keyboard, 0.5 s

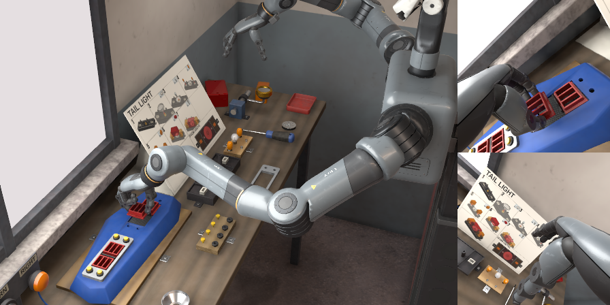R 55 821 1749, 0 100 0, -96 0 28, 96, tips 17 -13 122, 29 106 123, 6 107 125, -18 107 121. L -242 1083 1331, -1 100 0, 92 1 -38, 37, tips 17 -20 123, 26 -74 125, 6 -74 124, -13 -42 57. Base. Camera 1181, 0 56 83, 100 -1 0

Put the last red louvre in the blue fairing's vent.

L> f12 w2 q1 x15
